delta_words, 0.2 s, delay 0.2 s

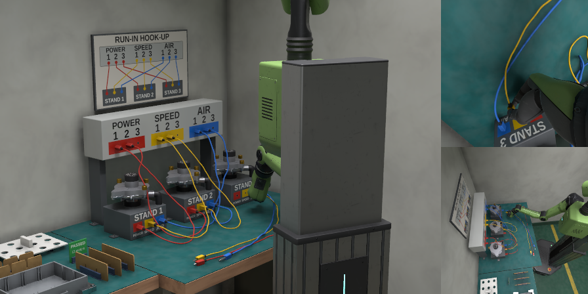R 135 682 2373, -2 41 91, -32 86 -40, 0, tips 17 36 124, 16 57 126, 7 45 63, -10 44 55. Base. Camera 733, 0 21 98, 100 1 0

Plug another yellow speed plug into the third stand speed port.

R left 22 down 7 away 18 ccw 1 tipleft 1t501526489i506473487m500500500r500500500
